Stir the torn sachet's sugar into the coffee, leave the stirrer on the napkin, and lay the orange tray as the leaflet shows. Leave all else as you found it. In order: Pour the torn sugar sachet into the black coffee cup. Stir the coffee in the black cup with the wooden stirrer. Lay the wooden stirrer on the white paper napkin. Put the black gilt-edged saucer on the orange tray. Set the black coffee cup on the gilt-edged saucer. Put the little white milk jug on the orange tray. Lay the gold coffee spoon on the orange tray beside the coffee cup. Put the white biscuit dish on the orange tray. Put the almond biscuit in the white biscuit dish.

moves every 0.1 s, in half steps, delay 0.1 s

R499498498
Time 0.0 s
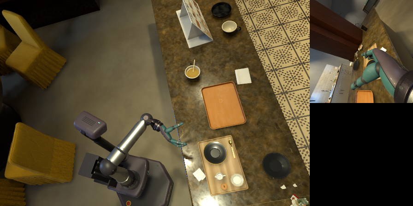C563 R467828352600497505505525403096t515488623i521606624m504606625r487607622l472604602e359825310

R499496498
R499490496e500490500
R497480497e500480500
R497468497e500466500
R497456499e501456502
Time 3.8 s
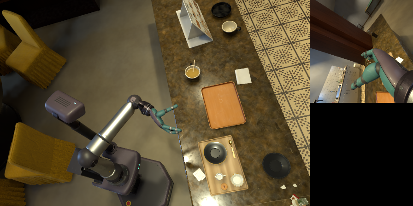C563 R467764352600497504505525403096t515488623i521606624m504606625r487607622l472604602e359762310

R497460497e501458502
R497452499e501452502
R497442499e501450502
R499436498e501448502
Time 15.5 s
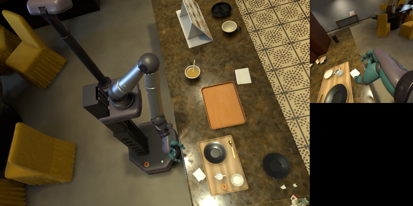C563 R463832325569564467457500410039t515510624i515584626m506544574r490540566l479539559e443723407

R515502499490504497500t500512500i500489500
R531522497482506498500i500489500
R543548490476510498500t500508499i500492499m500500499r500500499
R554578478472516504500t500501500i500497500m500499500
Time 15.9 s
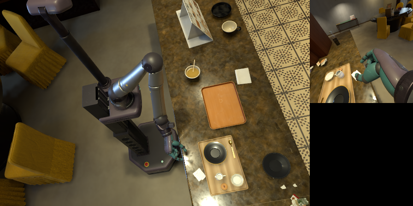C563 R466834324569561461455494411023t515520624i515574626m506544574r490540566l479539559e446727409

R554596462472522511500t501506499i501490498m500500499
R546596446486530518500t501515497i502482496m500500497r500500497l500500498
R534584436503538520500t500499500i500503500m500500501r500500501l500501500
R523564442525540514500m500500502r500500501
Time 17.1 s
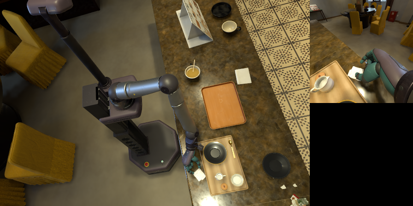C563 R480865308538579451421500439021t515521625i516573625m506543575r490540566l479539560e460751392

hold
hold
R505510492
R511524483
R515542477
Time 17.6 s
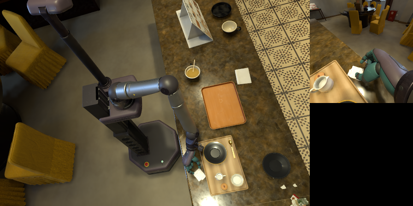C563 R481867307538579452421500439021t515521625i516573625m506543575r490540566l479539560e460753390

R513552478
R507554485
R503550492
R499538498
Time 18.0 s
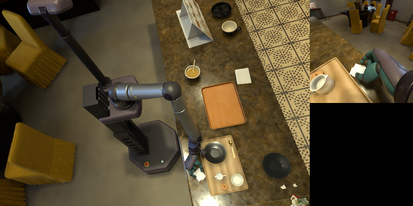C563 R483875304537579451421500439021t515521625i516573625m506543575r490540566l479539560e462759387

R498526501
hold
hold
hold
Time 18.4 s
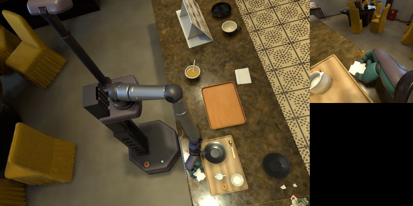C563 R483880304538579451421500439021t515521625i516573625m506543575r490540566l479539560e464764386

R498500501500502500500
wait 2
R498502501
R498504501t500499500
R498506501
hold
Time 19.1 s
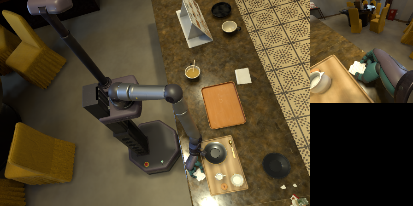C563 R483880304537579451420500440021t516522624i516573625m506543575r490540566l479539560e463765386

Rt499499500
Ri499500501
Rt498499500
Rt499503500i500498500m500500499
Rt500508499i500494499m500500497r500500498l500500497
Rt500506499i500496499r500500497
R497504499i500497499m500500497r500500497
Rt499501500m500500497r500501498l500500498
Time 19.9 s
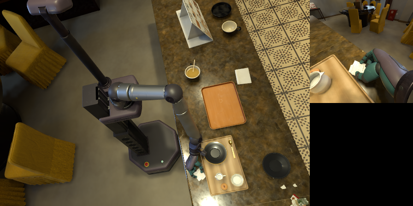C563 R483880304537579451420500440015t516527624i516570625m506544571r490540563l478539557e464765386

Rt499499500i499500500m500500499l501500499
Rr500501500l501500500
Rt499503500i500496500
Rt500508498i501491498m500500499r500500499l500501499
Rt500512497i501487497m500500497r500500497l500500498
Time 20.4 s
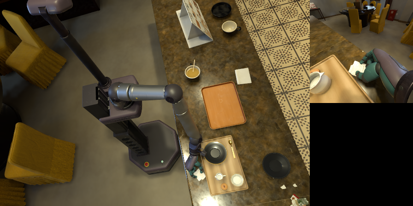C563 R483880304537579451420500440014t516527624i516569625m506543570r490541563l479539556e464765386

R498504501t500511497i501488497l500500498
R498504501m500500497r500500497l500501498
Rt499505499i500496499m500500497r499500497l500501498
R496504501t499507499i500495499m500500497l500501498
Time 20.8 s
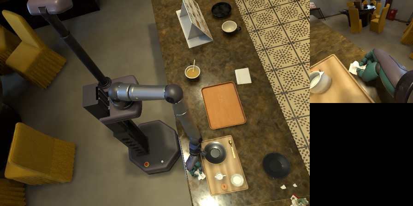C563 R483880304537579451420500440001t517535622i516559623m507544566r490541559l479541553e464765386

Ri500494499m500501498r500501498l500501498
Rt499508498i501493498m500501498
R496506501i501493498
Rt499508498i501493498m500501499r500501499
hold
Ri501493498r499501499
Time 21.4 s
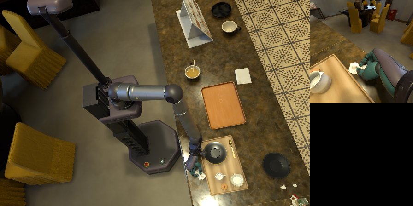C563 R483880304537579451420500440000t518538622i516557623m507545562r490542556l478542551e464765386

Rt499508498
Ri501493498
Rt499508497i501493498r500501500
R491496499t499507498
R482480498500498500500t498506498i500495499
R478458500t498505499i500496499
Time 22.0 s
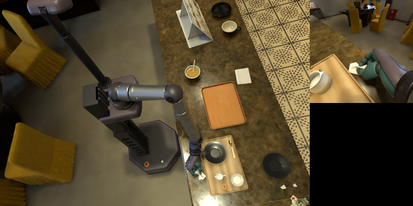C563 R483880304537579451420500440000t518538623i517556623m507545562r490543556l478542551e463764386

R482436504500496500500
R495424526500490500500t499504499i500498499
R506418551501478502500t499501500i500500501m500500501r500500501
R516420582503468501500t499500500i500502501m500499503r500499502l501499502
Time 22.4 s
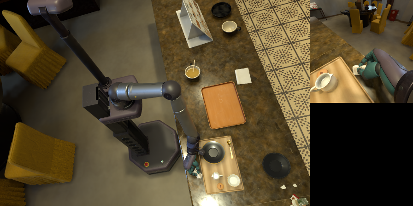C563 R481872305539579452422500437000t516539623i516556623m507545562r490543556l478542551e462757388

R524426602503458501500t500499501i500501501m500499504r500499503e481430603
R523438607503458501500t500500501i500499501m499499511r500497509l501498508e480440610
R514462576503470501500t500501501r500498508l500498507
Rt500502501i500497501
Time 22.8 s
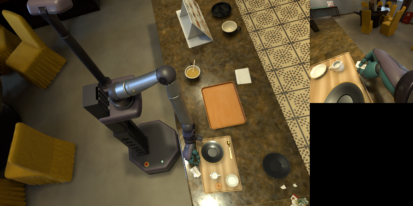C563 R485859321547580463437500422000t515539624i516557625m506544568r490541561l479540555e458744404

R498496507t500503500i500496500
Rt500503500i501495500
Rt500504499i501495499m500500499l501500499
Rt501509497i502490496m501500497r500500497l501500498
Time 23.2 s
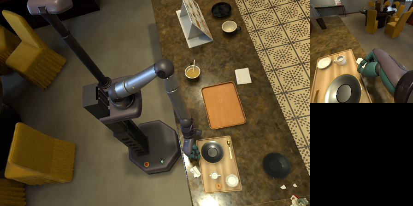C563 R486857326549580466443501418000t515541625i517553626m506544574r490540566l478539560e457742409

R500494511500496500500t500506498i500494498l501500497
R505480537500486500500m500500497r500500497
R512468566502472499500t500505499m500500497r500500497l500501498
R514462595503462501500t500504499i501495499m500500497r500501498
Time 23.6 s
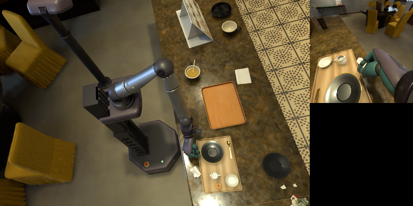C563 R486855329551580469446501416000t515542624i516553626m506544571r490540563l479539557e455739413

R514462610503456501500r500501498l500501499
R514464617503454501500
R512468617503452501500l500500499
R511470620503452503500
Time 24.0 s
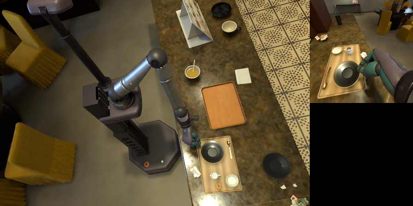C563 R489849346555581482466502406000t515542625i517553626m506544568r490541561l479540555e449732420

R507474621503452503500
R503476623503452503500
R499480622501452502500
R499484622501452502500
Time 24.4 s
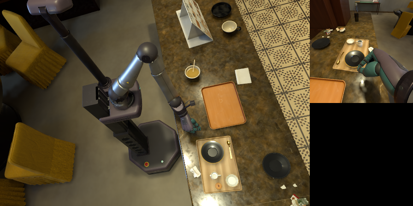C563 R490845367557582499494503400000t515541625i517553626m506544568r490541560l478540555e440722422

R498486620501452504500i501496498
R498488618501452504500
R494492615501452504500
R494494614501452504500t500504498
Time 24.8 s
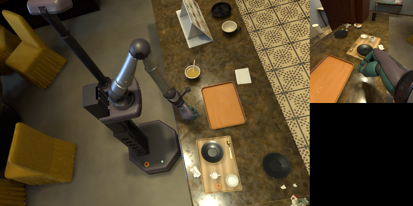C563 R490842389553584515522503403000t515542625i517553626m506544568r490541560l478540555e432717424

R492498610501452504500
R495498607501452502500t500503498
R494502603501452502500
R495504600501452502500
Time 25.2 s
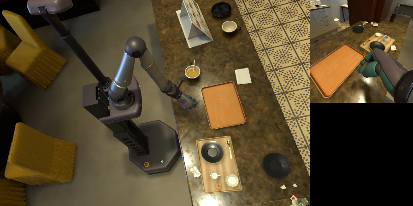C563 R489842412544585531552504415000t515542624i517553625m506544568r490541560l478540555e428714425

R495504596501450502500
R498506591501452502500i500497499
R498508586501452502500
R499510584499452503500
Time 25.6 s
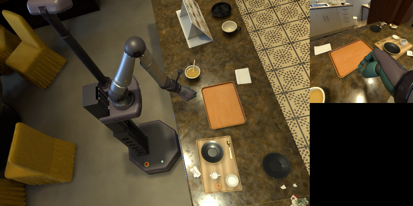C563 R488843429532585541574505433000t515541623i517553625m506544568r490541560l478540555e429714425

R501512581499452503500
R502512578499452503500
R501514577499452503500
R502514574499452503500i501497499
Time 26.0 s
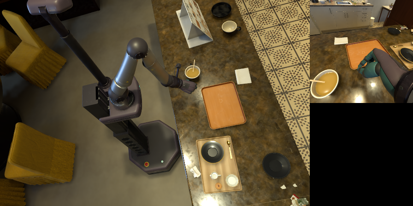C563 R488845442519586547588505454000t515541623i517553625m506544568r490541560l478540555e431716424

R502518572499452503500t500503499
R503520571500452500500
R505522569500452500500
R505526564500454500500
